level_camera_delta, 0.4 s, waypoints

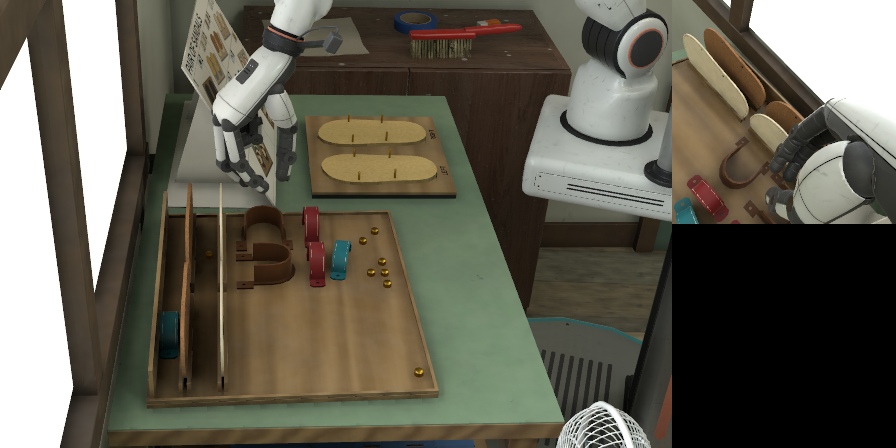R -70 774 1342, 25 97 -3, -89 22 -40, 16, tips 22 47 176, 33 85 177, 9 85 177, -14 57 93, -30 55 84. Base. Camera 923, 2 54 84, 100 -4 0

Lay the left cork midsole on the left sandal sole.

R444483362483528513504t500498501i500502500m500503501r500500501l501500500
